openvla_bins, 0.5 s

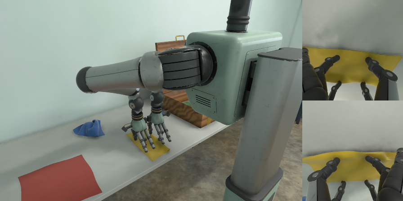R 22 198 1166, -4 93 35, 58 31 -75, 65, tips 0 -42 145, 23 102 129, 0 40 146, -23 102 129. L -64 225 1109, 5 91 41, -57 -31 76, 65, tips 0 42 145, 23 -103 129, 0 -40 147, -23 -103 129. Base. Camera 684, 2 -91 -41

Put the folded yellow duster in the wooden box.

128 133 130 128 128 128 132 128 128 128 128 128 128 128 128 128 128 128 128 128 133 131 128 128 128 133 128 128 128 128 128 128 128 128 128 128 128 128 128 128 128
